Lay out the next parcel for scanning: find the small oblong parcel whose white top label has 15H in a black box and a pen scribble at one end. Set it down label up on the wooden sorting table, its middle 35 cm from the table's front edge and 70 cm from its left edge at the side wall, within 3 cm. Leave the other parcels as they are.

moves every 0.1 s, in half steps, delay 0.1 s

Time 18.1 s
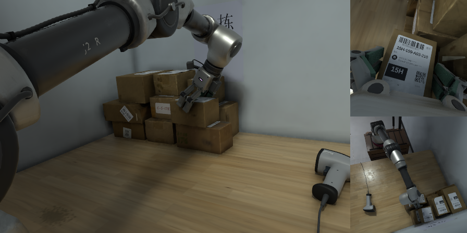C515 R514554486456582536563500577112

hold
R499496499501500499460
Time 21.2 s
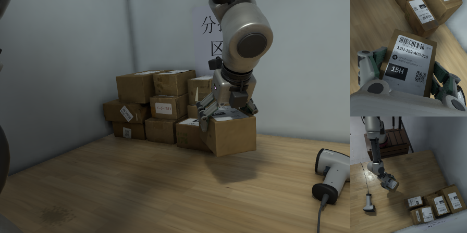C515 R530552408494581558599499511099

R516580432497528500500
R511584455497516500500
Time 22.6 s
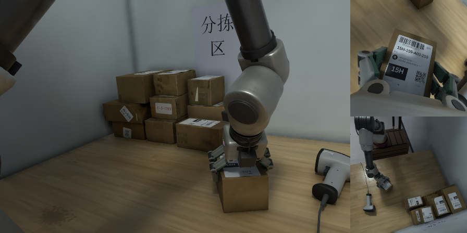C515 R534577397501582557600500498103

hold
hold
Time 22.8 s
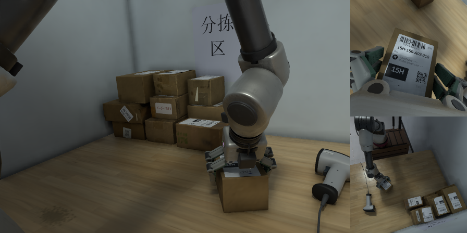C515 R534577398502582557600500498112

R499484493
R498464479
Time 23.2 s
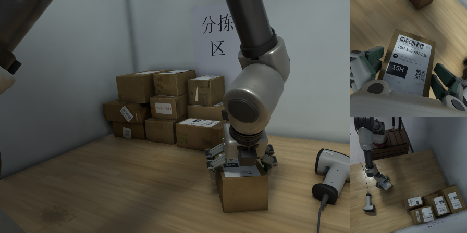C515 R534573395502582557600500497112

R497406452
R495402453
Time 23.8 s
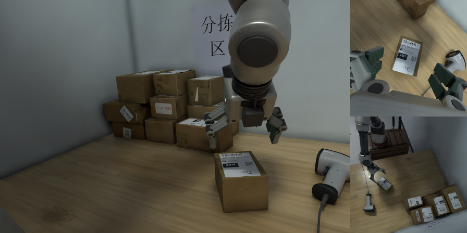C515 R533548382502582558600499497112

R499494499
hold
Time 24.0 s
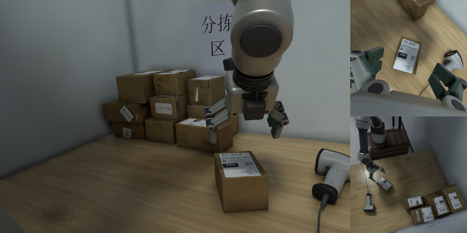C515 R533547382502582557600499498112

hold
hold
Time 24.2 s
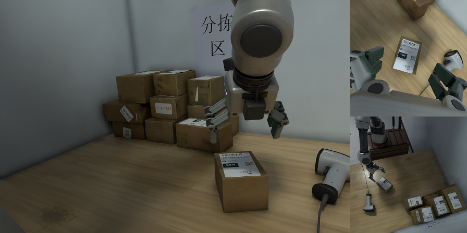C515 R533547382502582557600500498112

hold
hold
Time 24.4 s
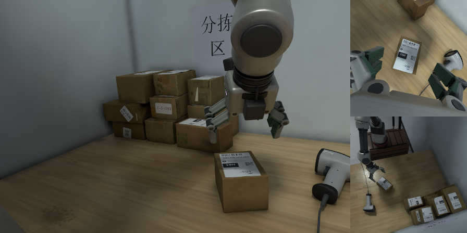C515 R533547382502582557600500498112

hold
hold
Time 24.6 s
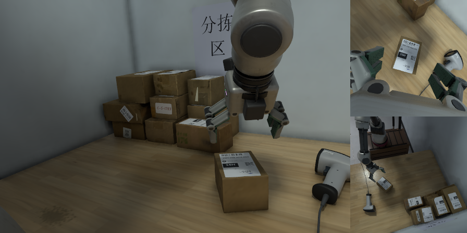C515 R533547382502582557600500498112

hold
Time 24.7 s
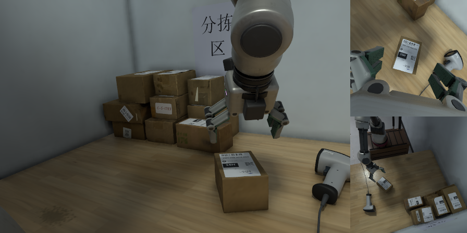C515 R533547382502582557600500498112

hold
hold
hold
hold
hold
hold
R497496500
done
